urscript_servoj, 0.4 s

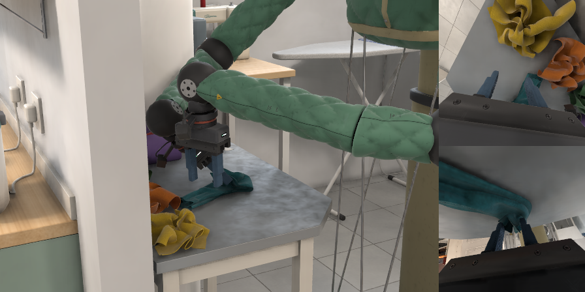R joints 37 28 -65 92 84 -101 71, 561 -47 38, -65 16 -74, -24 -97 0, 34. L joints 33 29 -52 103 47 -101 82, 673 94 98, -6 -3 -100, 48 -88 0, 56. Torso joints 893. Base. Camera 1180 1256 560, -40 -87 -30, -90 43 -2
servoj([0.6474, 0.4945, -1.1384, 1.6011, 1.4653, -1.7639, 1.2369]) # right
rq_move(177) # right
servoj([0.5767, 0.5053, -0.9067, 1.8001, 0.8243, -1.7597, 1.4276]) # left
rq_move(126) # left
set_torso([0.893])
set_base([0.000, 0.000, 0.0000])

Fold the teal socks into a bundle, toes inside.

servoj([0.6969, 0.5544, -1.1773, 1.7582, 1.3427, -1.7001, 1.3248]) # right
rq_move(156) # right
servoj([0.5767, 0.5061, -0.9061, 1.8039, 0.8248, -1.7616, 1.4294]) # left
set_torso([0.892])
set_base([0.000, 0.000, -0.0003])
